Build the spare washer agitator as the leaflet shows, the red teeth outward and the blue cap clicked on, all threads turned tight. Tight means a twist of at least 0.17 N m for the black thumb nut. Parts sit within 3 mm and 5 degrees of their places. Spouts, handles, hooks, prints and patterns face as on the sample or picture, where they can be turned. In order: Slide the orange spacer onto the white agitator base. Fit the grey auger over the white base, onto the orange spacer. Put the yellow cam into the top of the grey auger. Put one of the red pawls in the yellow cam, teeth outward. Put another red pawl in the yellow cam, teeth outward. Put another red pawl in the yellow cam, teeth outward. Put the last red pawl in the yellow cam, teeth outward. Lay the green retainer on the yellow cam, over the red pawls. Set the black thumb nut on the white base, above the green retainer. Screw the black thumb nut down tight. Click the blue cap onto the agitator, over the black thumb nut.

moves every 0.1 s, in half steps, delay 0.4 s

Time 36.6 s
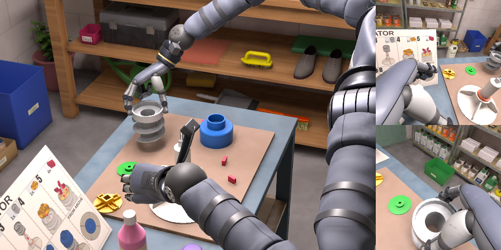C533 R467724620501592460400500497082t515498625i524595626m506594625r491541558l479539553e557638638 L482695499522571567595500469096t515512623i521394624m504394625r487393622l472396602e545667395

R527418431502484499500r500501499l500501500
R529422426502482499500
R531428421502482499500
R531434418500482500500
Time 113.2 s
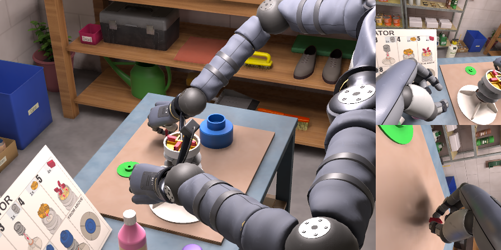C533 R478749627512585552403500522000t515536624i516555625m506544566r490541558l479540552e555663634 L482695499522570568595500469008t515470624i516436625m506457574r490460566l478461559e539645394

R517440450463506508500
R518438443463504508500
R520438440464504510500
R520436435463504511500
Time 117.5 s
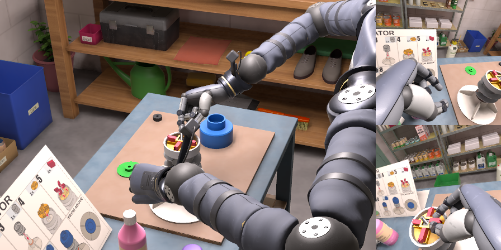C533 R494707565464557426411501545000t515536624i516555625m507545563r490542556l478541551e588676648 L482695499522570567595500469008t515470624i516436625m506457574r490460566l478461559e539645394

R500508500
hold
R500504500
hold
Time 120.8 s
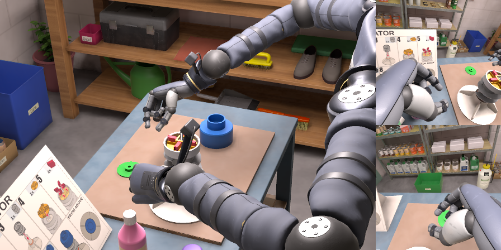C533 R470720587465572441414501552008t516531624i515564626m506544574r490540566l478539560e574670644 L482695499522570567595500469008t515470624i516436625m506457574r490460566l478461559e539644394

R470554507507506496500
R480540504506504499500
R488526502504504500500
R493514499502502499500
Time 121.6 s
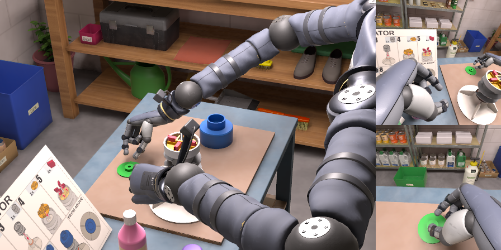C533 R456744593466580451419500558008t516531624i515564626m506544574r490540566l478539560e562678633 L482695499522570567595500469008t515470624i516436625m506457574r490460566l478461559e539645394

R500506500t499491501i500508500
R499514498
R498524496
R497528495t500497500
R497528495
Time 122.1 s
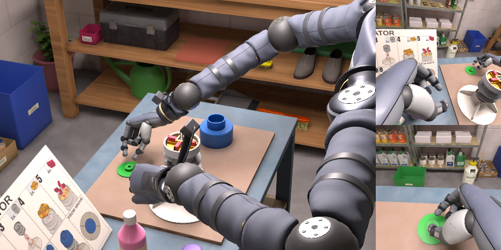C533 R455745594466581452419500558008t516531624i515564626m506544574r490540566l478539560e561679632 L482695499522570567595500469008t515470624i516436625m506457574r490460566l478461559e539645394

R498522496
R499514498
R499508498
R499504498
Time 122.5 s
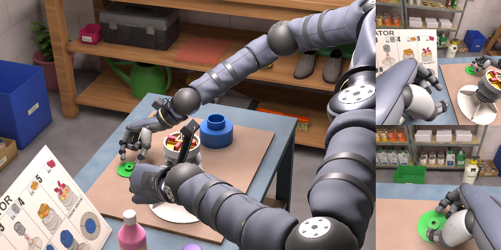C533 R455750593466581452419500558020t515522625i515571626m506544575r490540566l478539560e561682629 L482695499522570567595500469008t515470624i516436625m506457574r490460566l478461559e539645394

hold
R500502500502500499500
hold
hold
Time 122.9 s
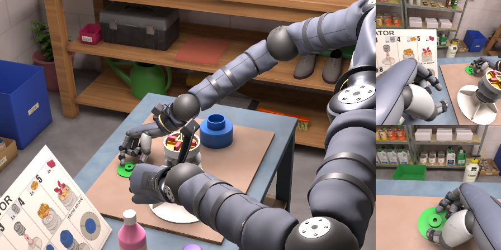C533 R454753592466581452419500558021t515522625i515571626m506544575r490540566l478539560e560683628 L482695499522570567595500469008t515470624i516436625m506457574r490460566l478461559e539645394

R502502499502502504500t499505500i500495500
R502502499503504505500t500506500
R500502500502504504500t499506500i500494500
Rt499506500i500494500
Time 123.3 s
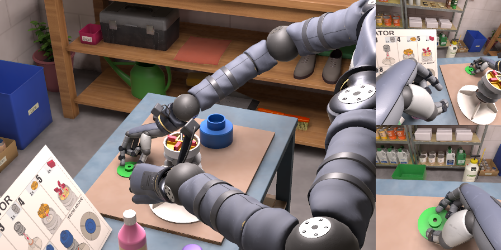C533 R454753592466581452419500558021t516522625i515571626m506544575r490540566l478539560e560683628 L482695499522570568595500469008t515470624i516436625m506457574r490460566l478461559e539644394

Rt499505500i500499500
Rt498505499
Rt498503499i500494499
Rt499507498i501489498m500499497r500500498l501500498
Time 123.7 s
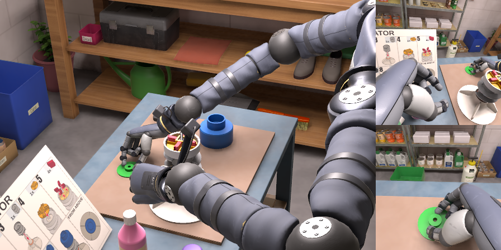C533 R454753592463581454420498560013t517528625i515566626m506544575r490540566l478539560e561685627 L482695499522570567595500469008t515470624i516436625m506457574r490460566l478461559e539645394

R498498501499498498500i501489497r500500497
R500494500t499508498m500500497l501500497
R500482500500496500500t500507498i501492498m500500497r500500497 L500500500
R502470499501496502500i500496499m500500497r500500497l500500498e499478516
R503452496499490503500t499500500m500500497l500500498e500462525
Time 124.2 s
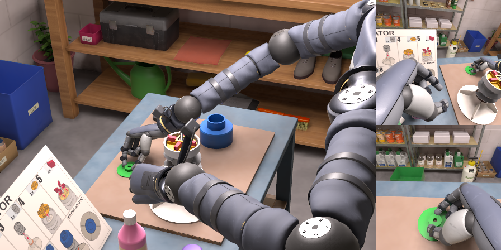C533 R454753592464581453420498560010t516529625i515564626m506543572r490540564l479539558e561685627 L482695499522570567595500469008t515470624i516436625m506457574r490460566l478461559e539645394

R507436492499482503500t499500500i499500500m500500497r500501498l500501498e502448533
R515422485499476503500t499498501i500502501m500500505r500500505l500500504e503434539
R523414479498474501500t500501501i500500501e503424539
R531410473497474499500t500502501e506418537
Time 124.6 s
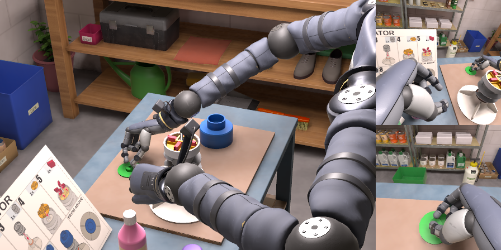C533 R455746592465580452417498556000t516536623i516557624m506544569r490540561l479539555e561680631 L482695499522570568595500469008t515470624i516436625m506457574r490460566l478461559e539645394

R538410469500474500500t500503501i500498501e509414534
R542414464500474500500t500504500i500497500m500500501e510418528
R532442474499482498500t499505500i500496500
R514478488499492498500t500505500i501495500
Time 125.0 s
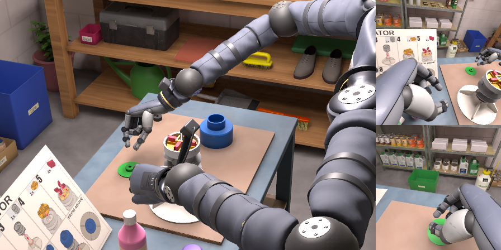C533 R459729587473580446409497541000t515535624i516558625m506543573r490540566l478539559e562665639 L482695499522570568595500469008t515470624i516436625m506457574r490460566l478461559e539644394

Rt500504500
Rt500503499i500498499
Rt500501500i499501500
Rt499489502i498514502
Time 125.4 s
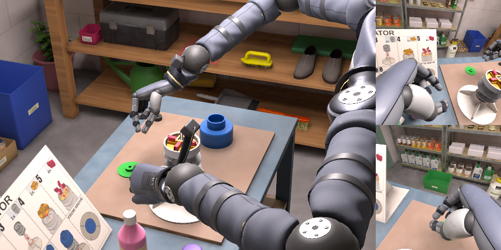C533 R466717582480580443404497529000t515540625i516554626m506543574r490540566l478539559e564654643 L482695499522570568595500469008t515470624i516436625m506457574r490460566l478461559e539645394

Rt500475503i498528503
Rt501463501i497542499
R501500502t501461498i499538496
Rt500471496i501524495
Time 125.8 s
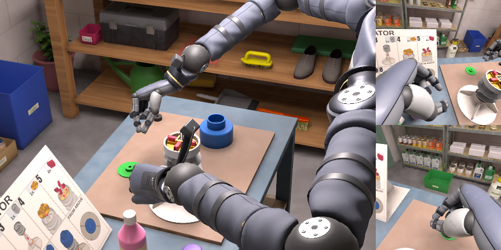C533 R466717582481580443404497529000t515539625i516557626m506543574r490540566l478539559e563654643 L482695499522570567595500469008t515470624i516436625m506457574r490460566l478461559e539645394

Rt500482496i502511497
hold
hold
R498502501504500500500t500507501i500492502
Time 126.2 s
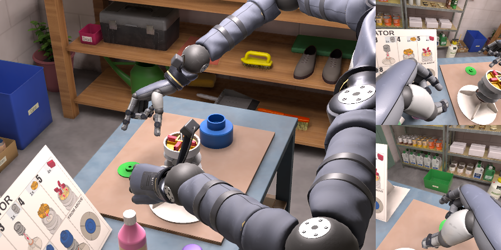C533 R466717582481580443404497529062t515496625i514602625m506543574r490540566l478539559e564654643 L482695499522570567595500469008t515470624i516436625m506457574r490460566l478461559e539645394

R495506503510500497500t500515501i500483500
R488516507515498494500t500515498i500484497
R483526511523496492500t500512493i500488491
R478538514528496492500t500511486i501488483
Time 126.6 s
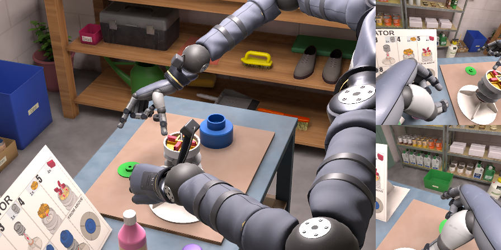C533 R466717582481580443404497529071t515488623i515606624m506543574r490540566l478539559e564654643 L482695499522570567595500469008t515470624i516436625m506457574r490460566l478461559e539645394

R474550516531496490500t501510485i501489487
R474558518533496489500t501512489i501491492
R474560518534496491500t499504497i499499499m500500499r500500499e452502451
R474560516534496491500t499501498i500497499m500500499r500501500e455512449
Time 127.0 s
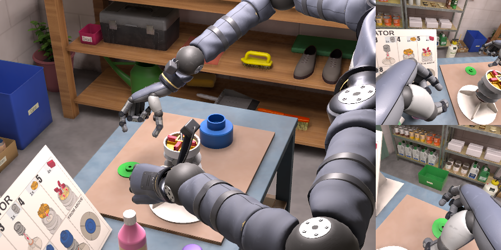C533 R463721584485588454404498527042t516507620i515585619m506543574r490540566l478539559e560652640 L482695499522570567595500469008t515470624i516436625m506457574r490460566l478461559e539645394

R475554513532496492500t500501499i500499500r500501500e456516446
R483548511529498491500t501504498i501496499m500500499r500500499l500500499
R487536509528498492500t501503499i500499500m500500501r500499500l501500500
R493522504520498494500i500498499m501500500
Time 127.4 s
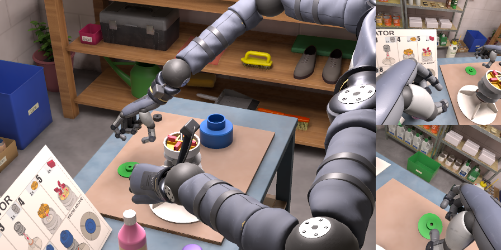C533 R457736589494598479403499523027t516517608i516575608m506544574r490540566l478539559e548653628 L482695499522571567595500469008t515470624i516436625m506457574r490460566l478461559e539645394

R496510500512498498500i500501500m500500501r500500501l500500501
R498504501506500499500
hold
hold
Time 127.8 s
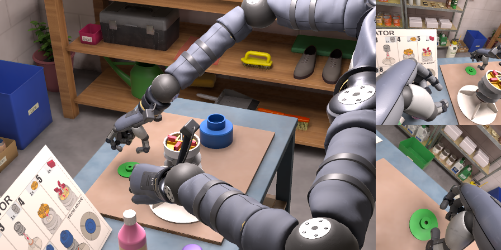C533 R454744592499600496402500521023t517520606i517572607m506543574r490540566l479539559e543655621 L482695499522570567595500469008t515470624i516436625m506457574r490460566l478461559e539645394

hold
R502506499
R502516499
R502528499
R499538498
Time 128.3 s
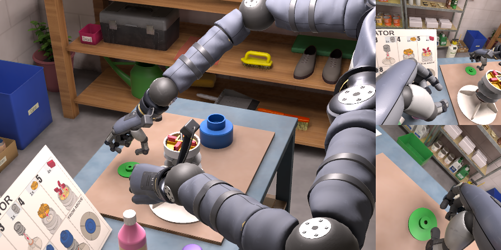C533 R454745592500600500402500521023t517521606i517573607m506543574r490540566l478539560e541656618 L482695499522570567595500469008t515470624i516436625m506457574r490460566l478461559e539645394

R499538498e507540492
R501534497
R501526502
R500518500
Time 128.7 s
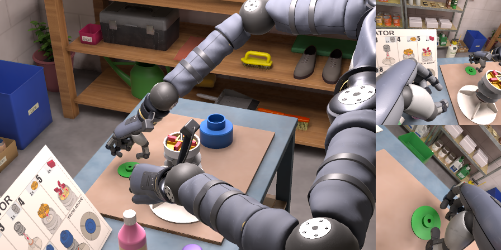C533 R454750592500600500402500521023t517521606i517573607m506543574r490540566l478539560e541660617 L482695499522570567595500469008t515470624i516436625m506457574r490460566l478461559e539645394

R500512500
R500508500
hold
hold
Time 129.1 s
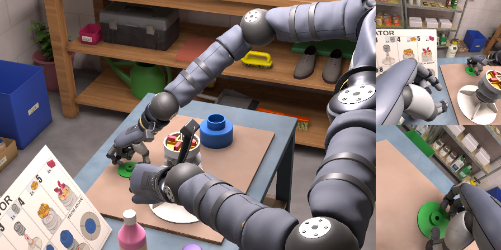C533 R454756592500600500402500521023t517521606i517573607m506543574r490540566l478539560e541666615 L482695499522570567595500469008t515470624i516436625m506457574r490460566l478461559e539645394

hold
Rt500505500i500495500
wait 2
Ri500495500
Rt500501500
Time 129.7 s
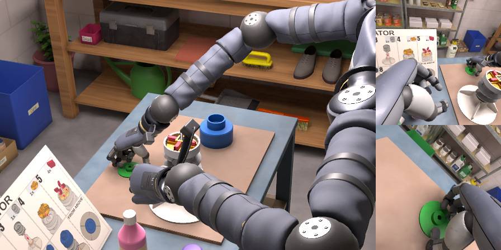C533 R454757592500600500402500521023t517521606i517573607m506543574r490540566l478539560e541667614 L482695499522570567595500469008t515470624i516436625m506457574r490460566l478461559e539645394

Rt501501500i501495500
Rt501503500i501495500
Rt501504500i501495500
Rt500501500i500499500
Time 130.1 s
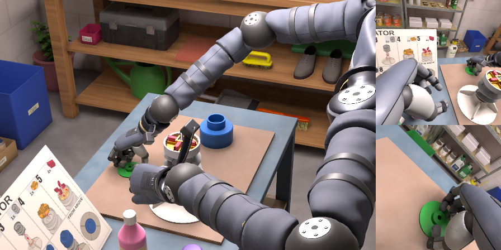C533 R454757592500600500402500521015t517525606i517568607m506543574r490540566l478539560e541667614 L482695499522570567595500469008t515470624i516436625m506457574r490460566l478461559e539645394

Rt500502499i500498498m500500498r500500498l501500498
Rt500503499i500497498m500500497r500500497
Rt500504499i500495498m500500497r500500497l501500497
Ri501495498m500500497r500500497
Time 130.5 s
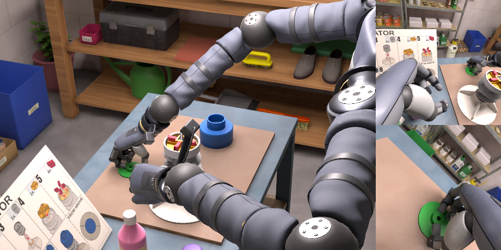C533 R454757592500600500402500521011t517527606i518563608m506543574r490540566l478539560e541667614 L482695499522570567595500469008t515470624i516436625m506457574r490460566l478461559e539645394

Rm500500497r500500497l500500498
Rm500500497r500500497l500500498
Rm500500497r500500497l500500498
R501498502
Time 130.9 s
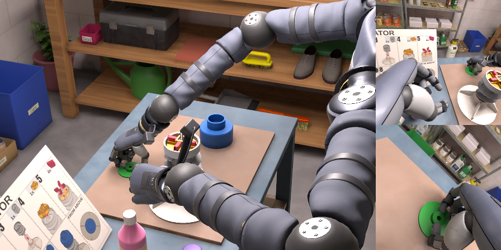C533 R454757592500600500402500521011t518528606i518564608m506544571r490540563l479539557e541667615 L482695499522570567595500469008t515470624i516436625m506457574r490460566l478461559e539645394

R501494502m500500497r500501498l500501498
R500490500
R500486500
R500484500m500501499r499501499l500501499
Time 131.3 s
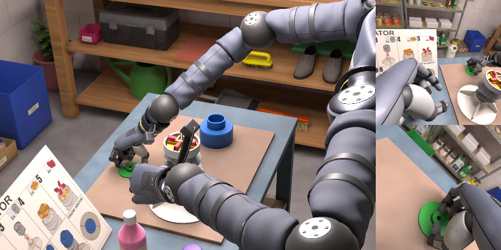C533 R454757592500600500402500521010t518529607i518564608m506544567r490540560l479540555e541667615 L482695499522570567595500469008t515470624i516436625m506457574r490460566l478461559e539645394

R500486500
R500490500
hold
hold
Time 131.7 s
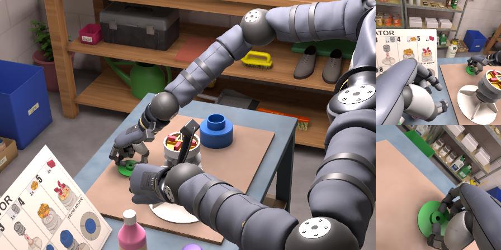C533 R454754592500600500402500521010t518528607i518564608m506544565r490541558l479541553e542665616 L482695499522570567595500469008t515470624i516436625m506457574r490460566l478461559e539645394

hold
R500490500500496500500
R500478500498492501500
R502458499497486499500
R506440495496478497500e508454528
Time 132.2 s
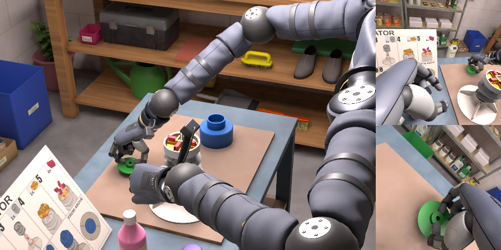C533 R454753592500600500402500521011t518528607i518564608m506545564r490541558l478541552e542664616 L482695499522570567595500469008t515470624i516436625m506457574r490460566l478461559e539645394

R514422488496470497500e511440535
R522416482495466496500e520438539
R530414475495464496500e519442535
R536414470498464496500
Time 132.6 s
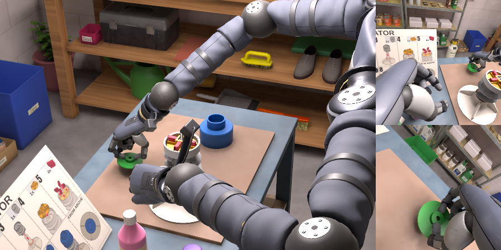C533 R454747592501600499401501513011t518528607i518564608m506545564r490541558l478541552e543661619 L482695499522570568595500469008t515470624i516436625m506457574r490460566l478461559e539645394

R544418463500464496500
R547420457500464496500
R551426455500462496500
R555430453500462496500e521462518
